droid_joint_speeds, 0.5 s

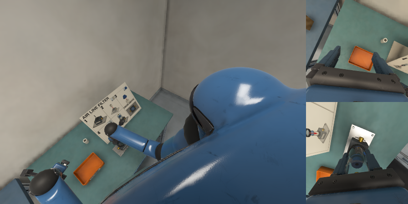R joints -26 7 92 0 -98 -109, 436 -39 938, 0 0 -100, -70 -72 0, 49. L joints 3 -10 131 -12 -94 -159, 442 282 1086, 44 23 -87, 47 -88 0, 94. Torso joints 845. Base. Camera 86 -49 1763, 46 -39 -80, -65 -76 0

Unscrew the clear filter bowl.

[0.00, 0.00, 0.00, 0.00, 0.00, -1.85, 0.38, 0.00, 0.00, 0.00, 0.00, 0.00, 0.00, 0.00, 0.000, 0.000, 0.000, 0.000]
